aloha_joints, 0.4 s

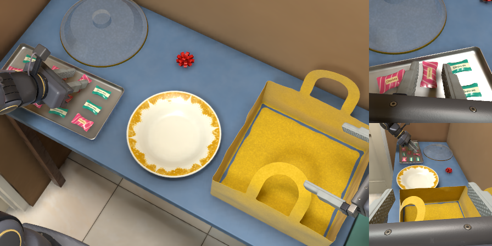R joints 29 25 13 72 42 93 66, 502 -232 289, 8 93 -37, 99 -1 17, 110. L joints 11 15 -25 128 -69 -24 -152, 452 345 41, 73 -11 -68, -14 -99 0, 34. Torso joints 359. Camera 98 -222 1124, 34 25 -91, 58 -81 0
[0.191, 0.265, -0.433, 2.240, -1.208, -0.421, -2.656, 0.31, 0.498, 0.435, 0.234, 1.252, 0.733, 1.629, 1.151, 1.00, 0.359]

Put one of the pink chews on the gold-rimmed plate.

[0.193, 0.348, -0.451, 2.230, -1.104, -0.482, -2.758, 0.31, 0.499, 0.435, 0.234, 1.253, 0.733, 1.630, 1.151, 1.00, 0.359]
